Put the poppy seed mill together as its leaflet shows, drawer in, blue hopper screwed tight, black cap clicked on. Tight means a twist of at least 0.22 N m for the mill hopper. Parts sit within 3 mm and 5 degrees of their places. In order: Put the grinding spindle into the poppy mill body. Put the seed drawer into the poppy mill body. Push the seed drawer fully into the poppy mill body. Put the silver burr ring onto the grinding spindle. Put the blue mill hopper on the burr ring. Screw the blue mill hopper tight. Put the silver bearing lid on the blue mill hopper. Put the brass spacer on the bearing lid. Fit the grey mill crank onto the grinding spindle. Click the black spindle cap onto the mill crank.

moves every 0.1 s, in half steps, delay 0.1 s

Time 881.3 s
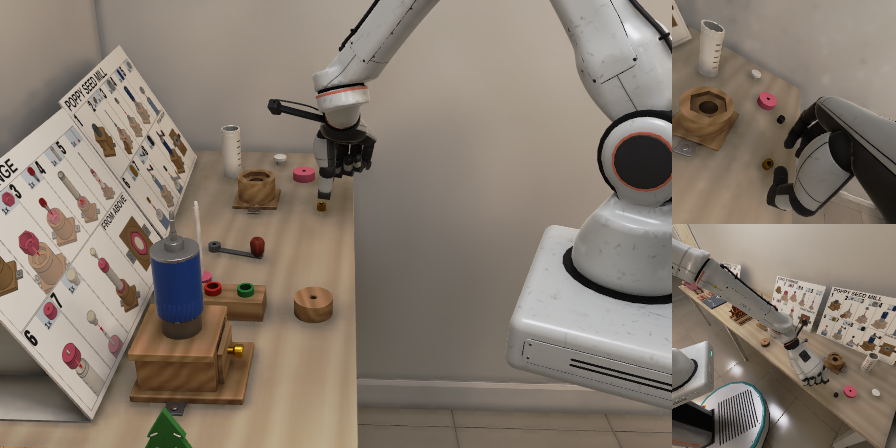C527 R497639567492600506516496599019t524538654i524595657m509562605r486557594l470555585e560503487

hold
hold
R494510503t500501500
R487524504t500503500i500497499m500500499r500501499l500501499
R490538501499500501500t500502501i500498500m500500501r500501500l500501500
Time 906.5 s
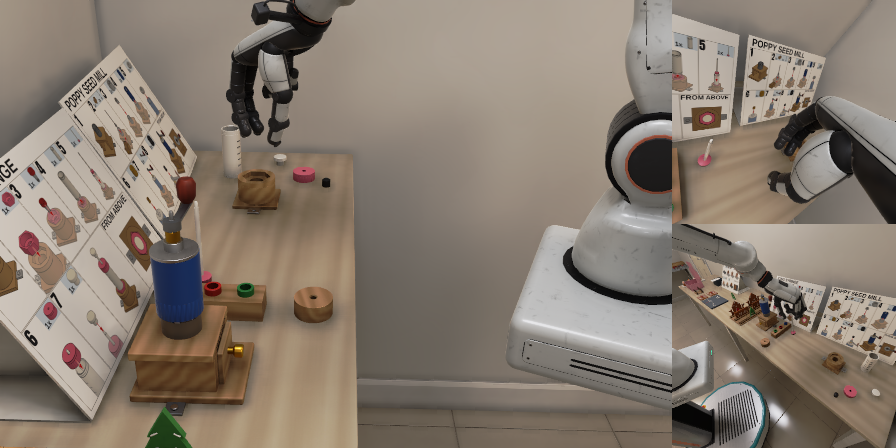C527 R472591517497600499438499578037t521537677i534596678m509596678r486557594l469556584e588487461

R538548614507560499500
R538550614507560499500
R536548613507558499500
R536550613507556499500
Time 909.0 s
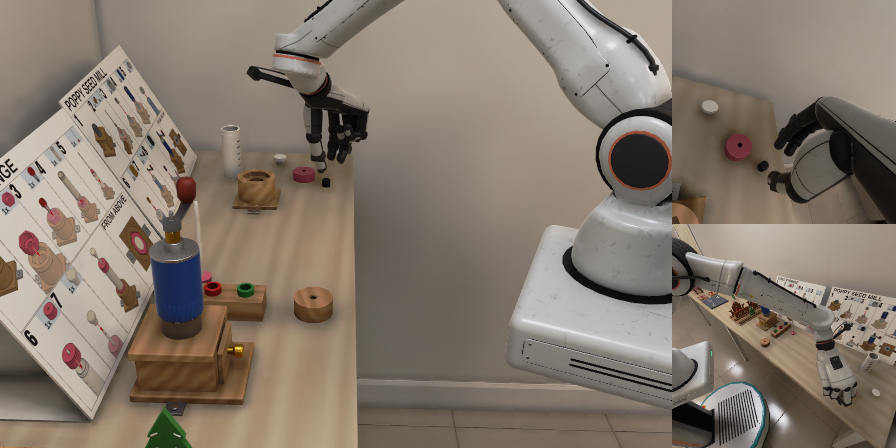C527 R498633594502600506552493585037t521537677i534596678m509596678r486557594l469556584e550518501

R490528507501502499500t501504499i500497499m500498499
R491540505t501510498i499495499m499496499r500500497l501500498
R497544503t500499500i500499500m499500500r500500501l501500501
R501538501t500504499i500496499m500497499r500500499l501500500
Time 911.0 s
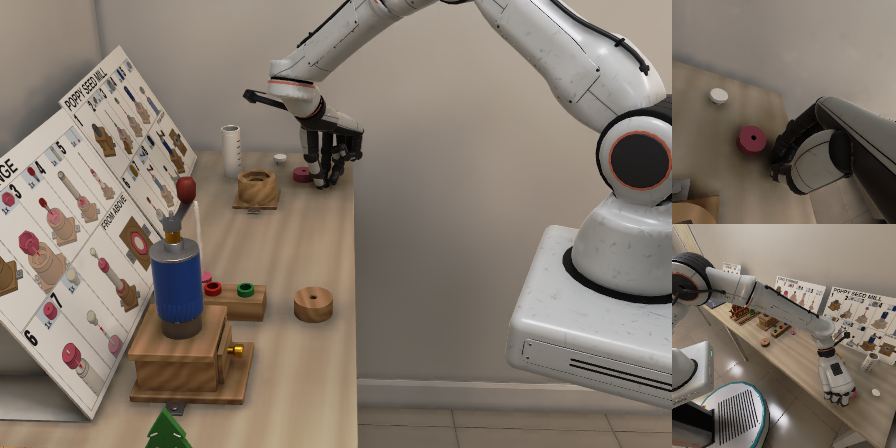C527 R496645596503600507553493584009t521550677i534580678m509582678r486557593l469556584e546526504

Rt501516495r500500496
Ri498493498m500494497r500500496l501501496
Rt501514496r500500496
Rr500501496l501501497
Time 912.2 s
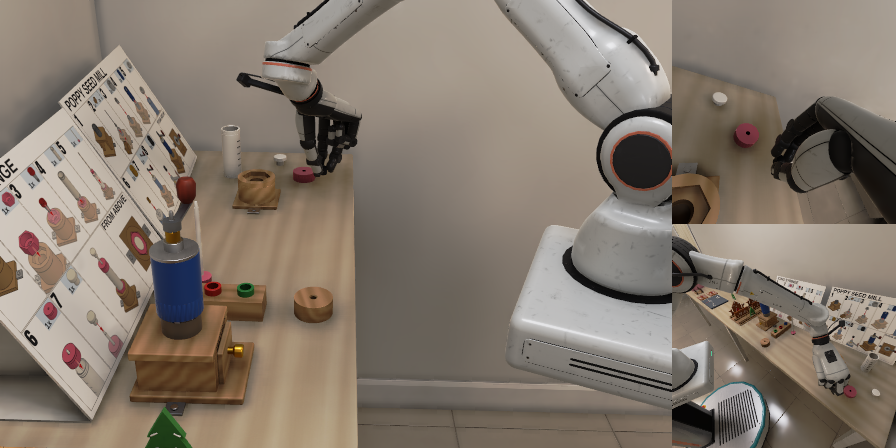C527 R493633585503600507552492585006t521553676i534579678m508582677r486560580l469559572e548518498

R475438397499498499500
R473438392499496499500
R472440391
R472442394499498499500
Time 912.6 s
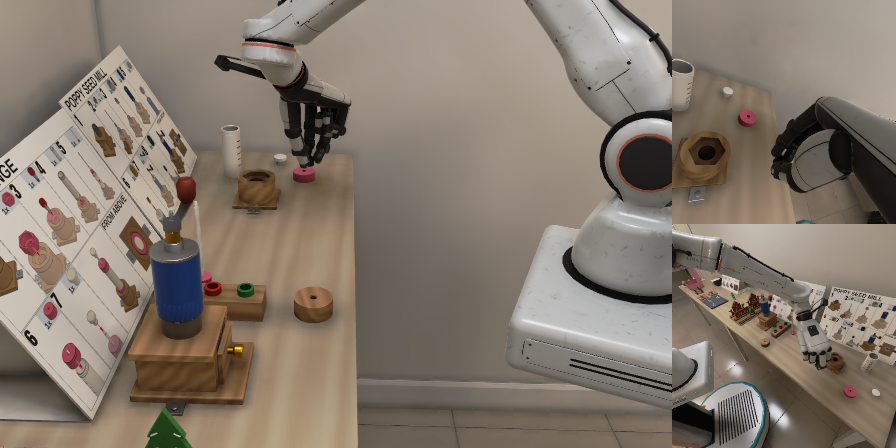C527 R487619563502600509551491586006t521553676i534579678m508582677r486560580l469559572e551507485

R472442394
R472440391497498497500
R472442391497496497500
R472442391499496499500
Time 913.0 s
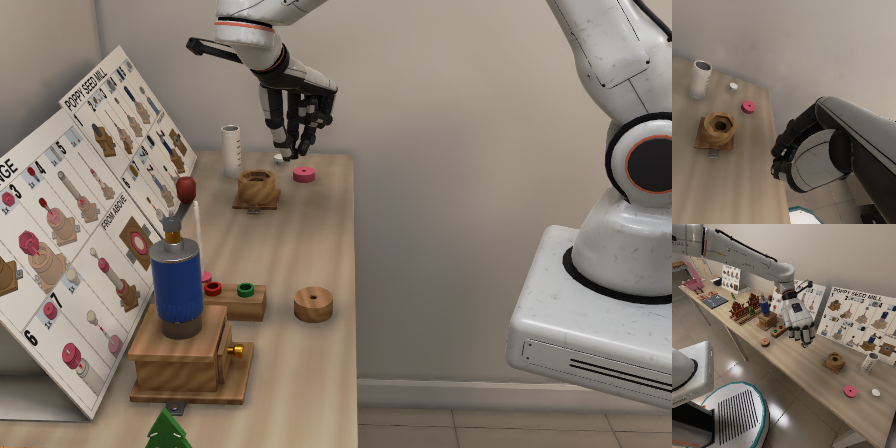C527 R480606540503600509549491586006t521553676i534579678m508582677r486560580l469559572e554501473

R473444392
R472444391499498499500
R471446389499496499500
R472446391499496499500
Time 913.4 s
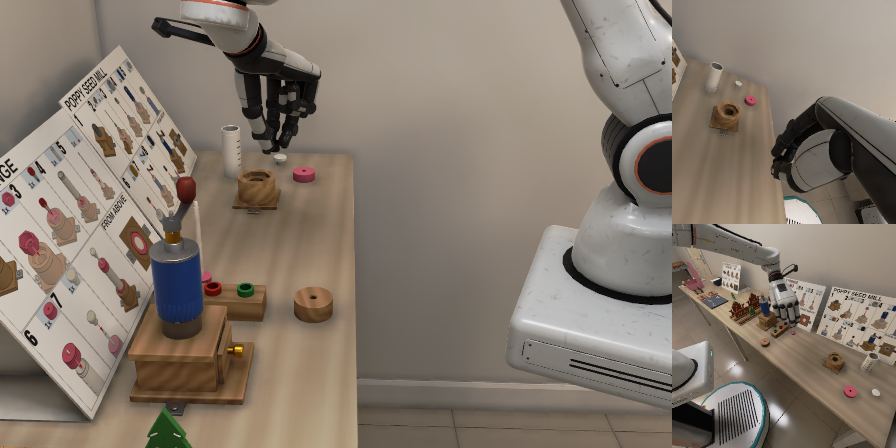C527 R474594516503599510547489587006t521553676i534579678m508582677r486560580l469559572e556498464

R472448391
R471450386499498499500
R471452386499496499500
R471452386
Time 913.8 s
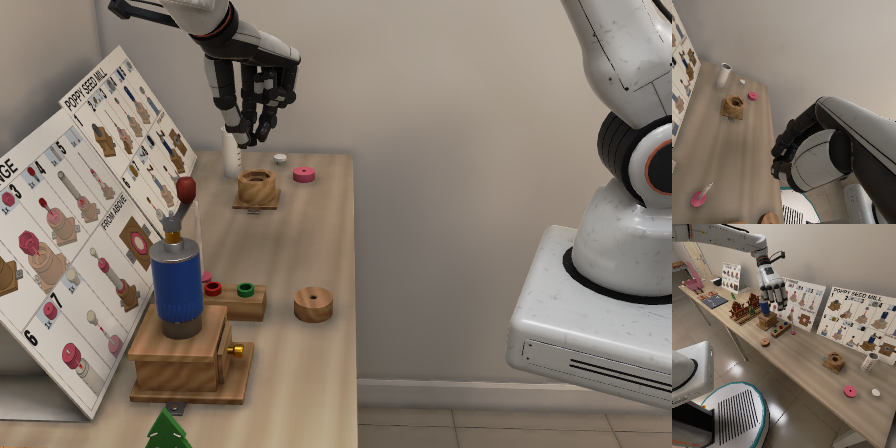C527 R467583492504599511545488588006t522553676i534579678m508582677r486560580l469559572e555498456

R472458388499498499500
R471462384499496499500
R470466382
R470472382
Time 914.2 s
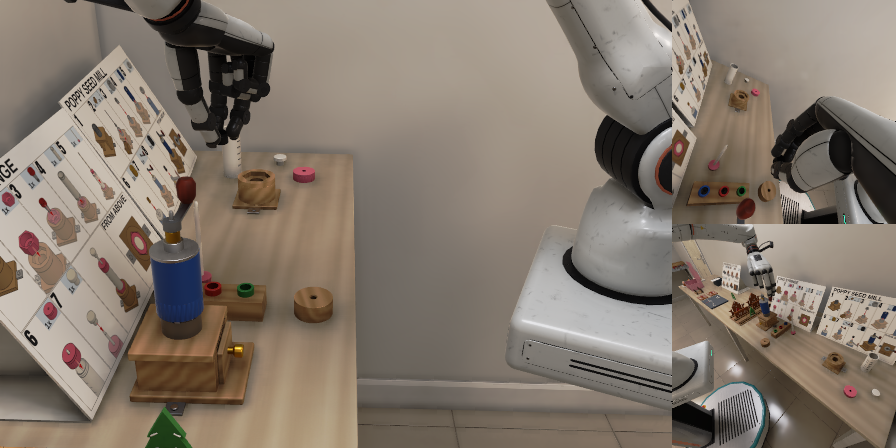C527 R460574467504599512543488589006t522553676i534579678m508582677r486560580l469559572e551502447

R470482385497498500500
R473498392
R477514405499498501500
R483532430
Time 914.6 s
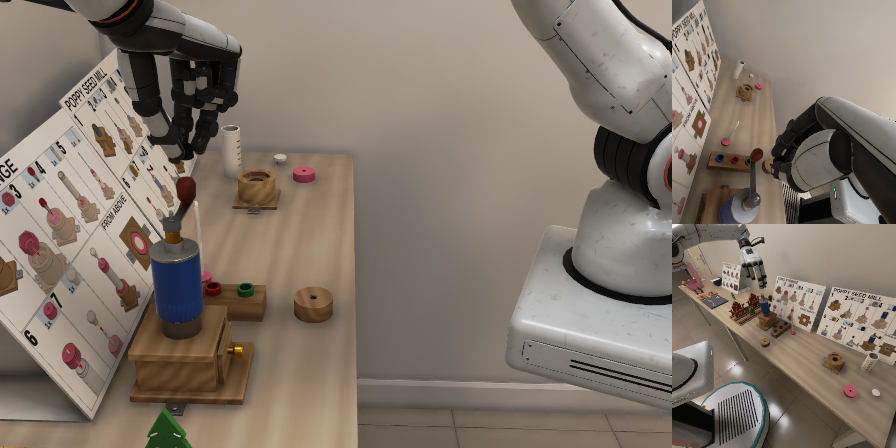C527 R454572443504599512542488590006t522553676i534579678m508582677r486560580l469559572e542511437

R490542456497498500500
R495542480
R499532493t500513496r499501499
R501516499
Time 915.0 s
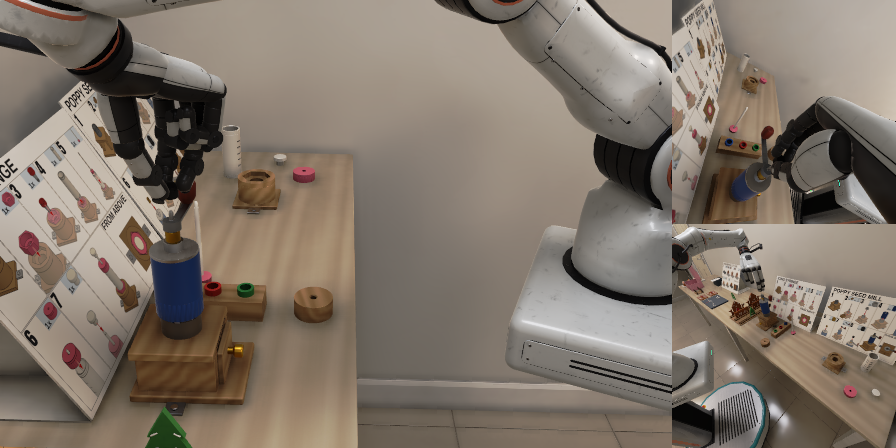C527 R451581435504599511542488590006t522553676i533578678m508582677r486560580l469559572e537518431

hold
hold
hold
Rt499508497i499498499m500495497
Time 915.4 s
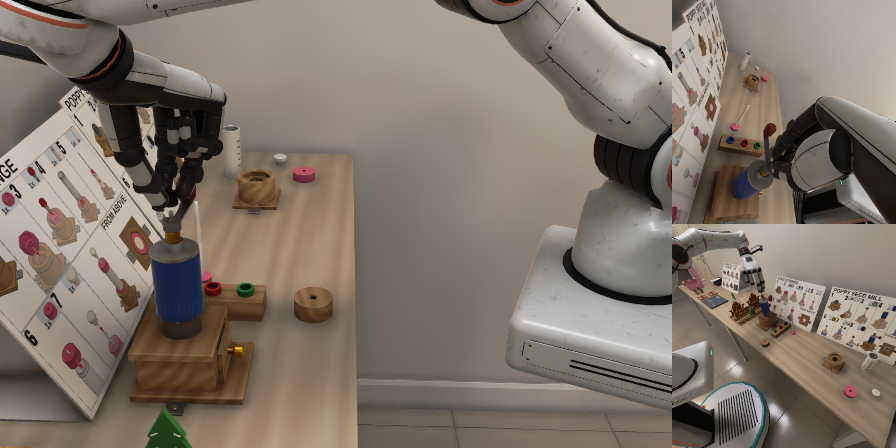C527 R451582434504599511541489590005t522553676i533578677m508582677r485561579l469559572e537518431

hold
R504498502
R504498504m500494498
R504498504
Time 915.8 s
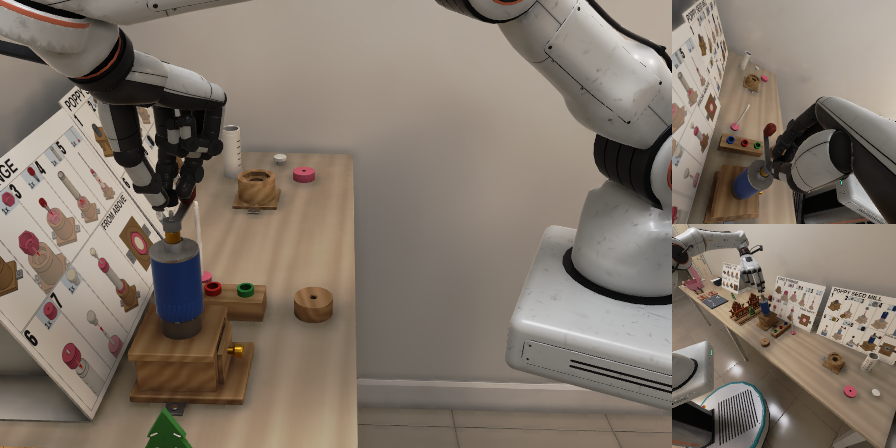C527 R451582435504599511541489590006t521553676i533578677m508583677r485561579l469559572e537518431

hold
hold
R501502499
R500506497499500499500
R501510499
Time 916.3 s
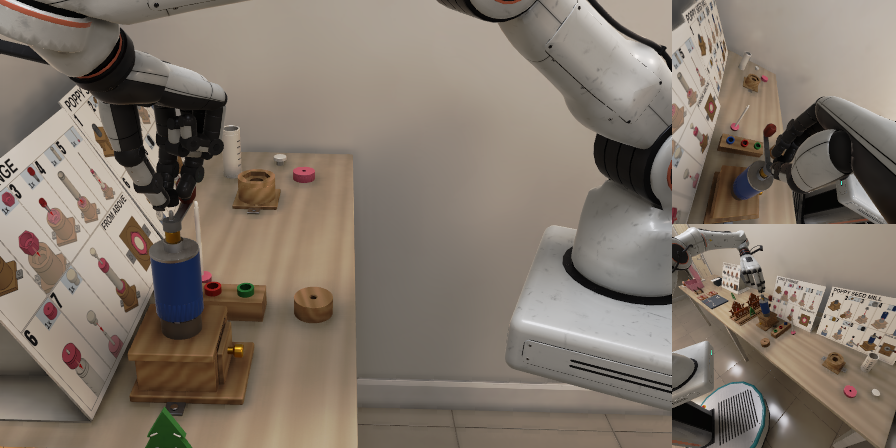C527 R451582435504599511541489590007t521553676i533579678m508582677r485561579l469559572e537518431

R503510500
R504510502
R504508502i499496499
Rt499510497
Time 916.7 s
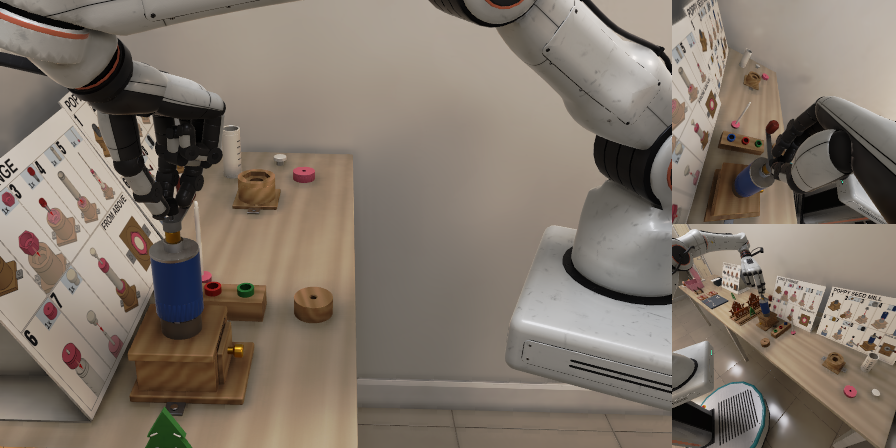C527 R451585434505599510541489590007t521552676i533579678m508582677r485561579l469559572e536519431

Ri499495498
Rm500493497
hold
Rt500514496i499494498m500491496r500500501l500500501
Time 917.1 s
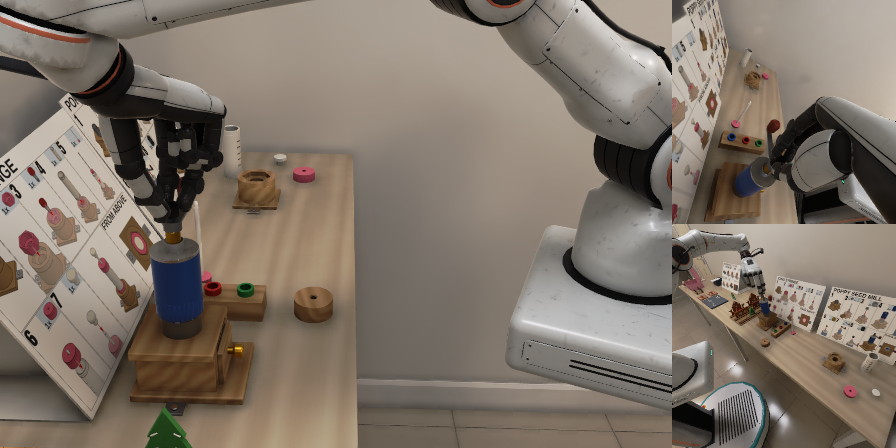C527 R451585434505599510541489590007t520552676i533579677m508583677r485561579l469559572e537519431

R503502500t502523492i498490497m500487494
R503506500t502528489i497487495m499485493
R501508501t502528489r500501499
R503508503t502528489i497487495m499484493
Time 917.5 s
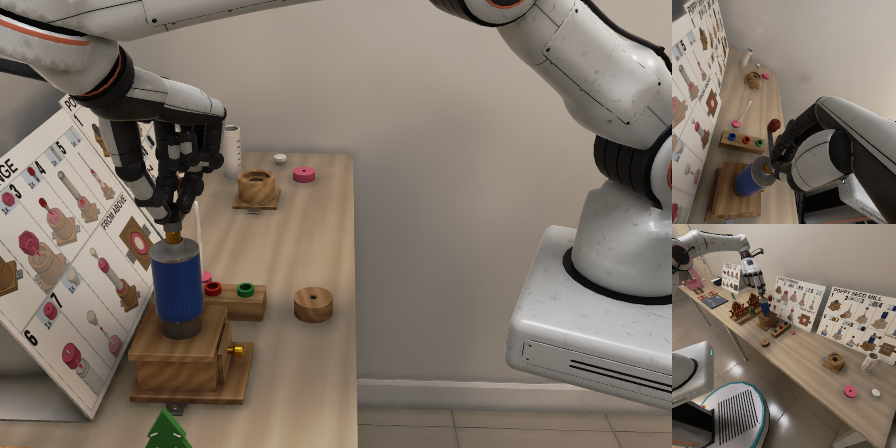C527 R451586434505599510541489590005t521554676i534578678m508582677r485561580l468560573e536519431

R504510502t503529489i497486495m500483492
R506512500t503529488
R503514500
R503518500
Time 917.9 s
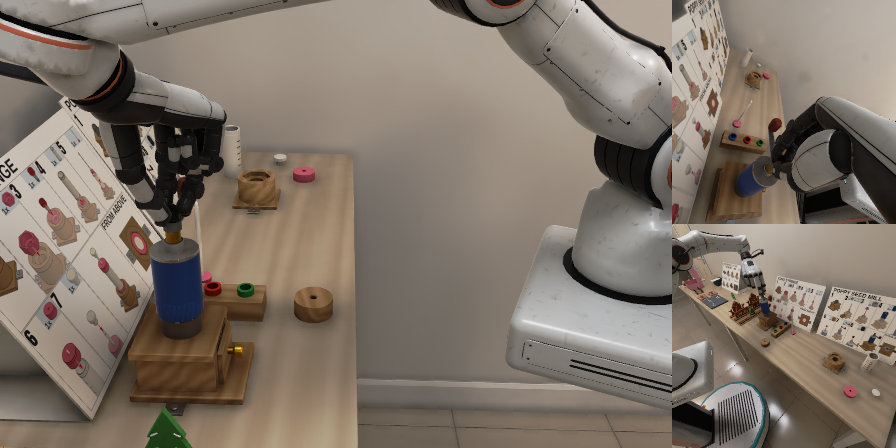C527 R451587434504599510541489590004t520554676i534578678m508582677r486561580l468560573e536519431

R504518502
R504516502t505530487i496486494m500485493
R504510502
R504502502
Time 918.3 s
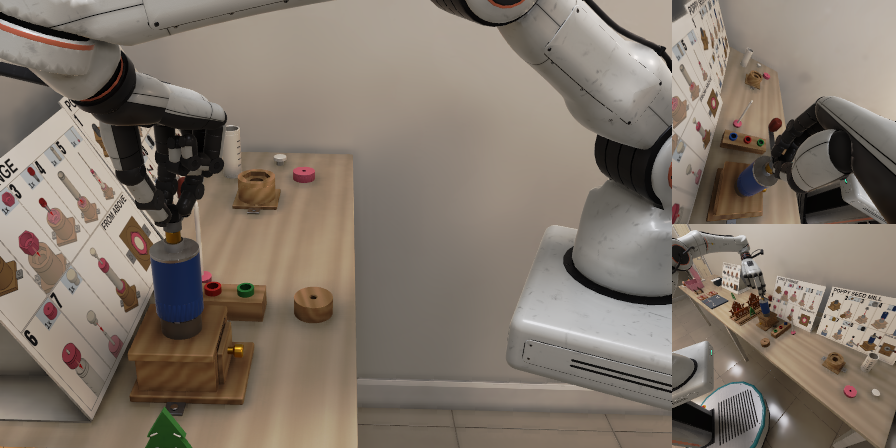C527 R451587434504599510541489590004t520555675i534578678m508582677r486561580l468560573e536519431

R504498502
R504494502
R504490502
R503488500
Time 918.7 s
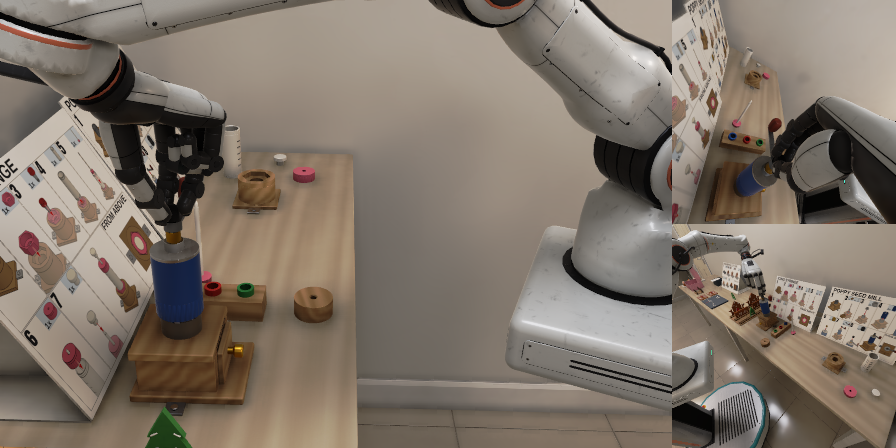C527 R451587434505599510541489590005t521555675i533579678m508583678r486561580l468560573e536519431

hold
hold
hold
R504498502
R504502502
